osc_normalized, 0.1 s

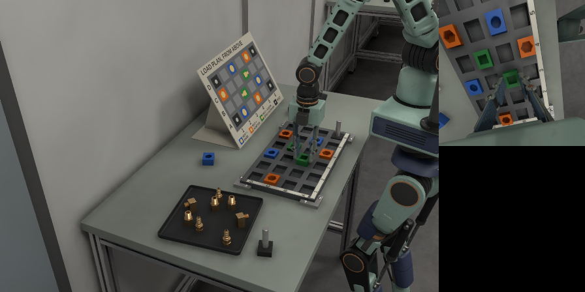R 246 281 54, 0 -2 -100, -96 -27 0, 35. Base. Camera -430 1372 871, 59 -62 -53, -74 -67 -4

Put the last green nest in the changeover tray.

[0.000, 0.000, -0.016, 0.000, 0.000, 0.000, 0.65, 0.000, 0.000, 0.000]
